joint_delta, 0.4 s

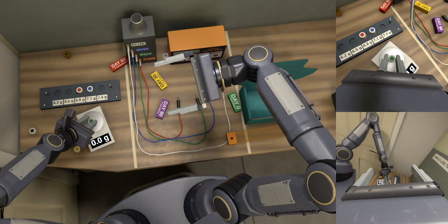R joints -9 -3 -15 111 61 80 47, 365 -96 1231, 11 98 -17, 91 -3 42, 110. L joints 32 28 28 125 12 6 106, 451 150 893, 42 -47 -78, -74 -67 0, 21. Torso joints 501. Base. Camera 109 -14 1965, 26 -9 -96, -32 -95 0

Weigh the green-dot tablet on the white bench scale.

L498508498499499495498515 B500500500
